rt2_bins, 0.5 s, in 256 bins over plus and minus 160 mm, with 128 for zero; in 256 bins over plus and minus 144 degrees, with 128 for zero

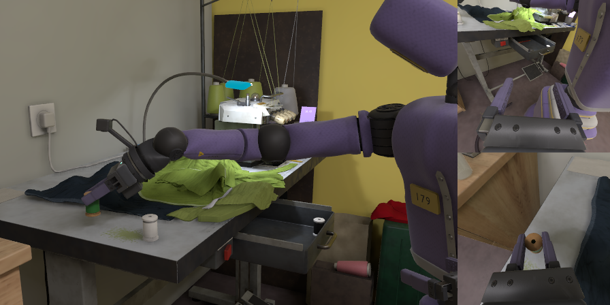R 658 -285 187, 83 -17 -53, -20 -98 0, 26. L 227 115 154, 1 -98 -17, -100 -2 5, 68. Camera 675 550 447, -32 -92 -22, -94 33 0

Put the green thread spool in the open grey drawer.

0 126 128 135 128 128 128 250 128 128 128 128 128 128 0
